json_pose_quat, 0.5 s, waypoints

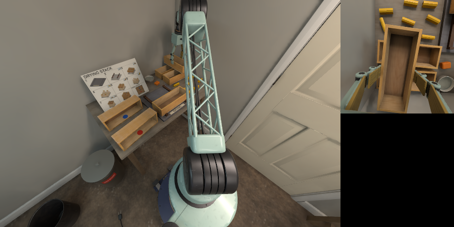R 837 -705 157, 8 -1 -100, 9 100 0, 110. Base. Camera 37 156 690, 47 -45 -76, -69 -72 0
{"arm": {"position": [0.837, -0.705, 0.157], "rotation": [0.042, 0.043, 0.998, -0.001], "gripper": 0.110}, "base": [0.000, 0.000, 0.000]}

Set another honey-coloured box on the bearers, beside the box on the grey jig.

{"arm": {"position": [0.771, -0.545, 0.179], "rotation": [0.030, 0.325, 0.945, -0.021], "gripper": 0.101}}
